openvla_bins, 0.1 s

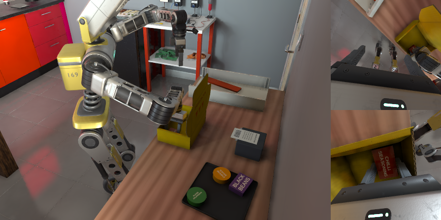R 34 113 1278, -8 92 37, -90 -23 36, 53. L 70 -263 1330, 2 82 57, 10 56 -82, 110. Base. Camera 841, -2 -82 -57

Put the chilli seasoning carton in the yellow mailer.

128 128 128 128 128 128 158 128 128 128 128 128 128 255 128 128 128
